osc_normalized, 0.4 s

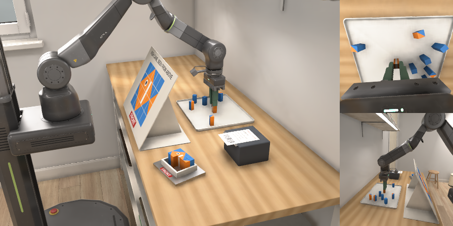R 679 -44 53, 0 0 -100, -5 100 0, 15. Base. Camera 163 -1298 650, 23 87 -43, 96 -27 -3

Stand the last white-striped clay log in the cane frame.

[-0.060, -0.177, 0.336, 0.027, 0.009, 0.037, 0.77, 0.000, 0.000, 0.000]
